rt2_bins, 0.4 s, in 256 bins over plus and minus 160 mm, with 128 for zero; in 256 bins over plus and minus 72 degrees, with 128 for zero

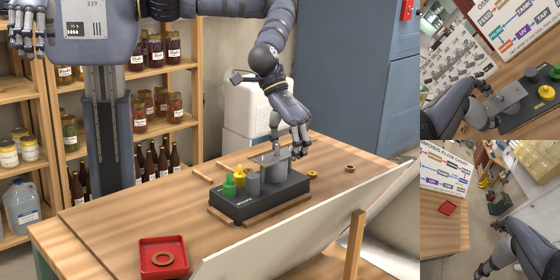R 507 -5 1224, 0 0 -100, 100 0 0, 96, tips 15 -12 123, 21 106 124, 4 106 125, -13 107 122, -28 104 102. L 476 518 969, -1 1 -100, -82 -58 0, 53, tips 15 -12 125, 24 -80 126, 7 -81 126, -10 -40 62, -22 -39 57. Base. Camera 1510 294 1445, -92 4 -40, 4 100 0

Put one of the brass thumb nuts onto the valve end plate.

0 128 128 128 128 128 128 0 128 128 128 128 128 128 128 128 128 128 128 128 128 128 128 122 135 166 128 128 142 115 128 128 128 128 128 128 128 128 128 128 128 130 128 128 129 128 128 128
